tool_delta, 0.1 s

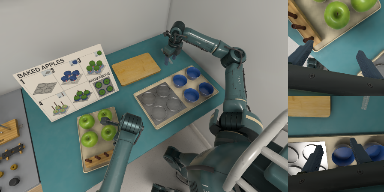R 174 635 630, 0 100 0, 74 0 67, 60. L -84 630 175, -24 96 12, 46 0 89, 96. Base. Camera 774, 2 86 51, 100 -2 0

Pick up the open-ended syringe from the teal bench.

R500500500 L500500500 B506477524
